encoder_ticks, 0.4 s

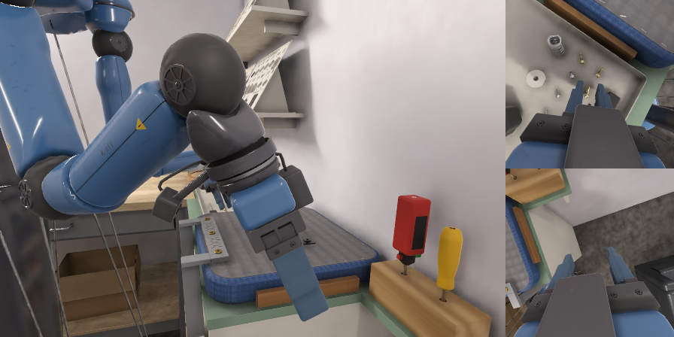R joints 34 21 102 16 -102 -34, 549 -459 200, 42 4 -91, 10 -99 0, 64. L joints 42 -3 97 38 -95 -90, 418 336 35, 38 -48 -79, -78 -63 0, 26. Torso joints 804. Base. Camera 491 -733 368, 3 98 -17, 100 -3 1
2435,2287,3204,2232,884,1665,64,2527,2019,3149,2483,962,1023,26,804,0,0,2048

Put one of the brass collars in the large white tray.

2435,2286,3204,2232,884,1664,64,2535,2017,3172,2484,940,1031,26,804,0,0,2048
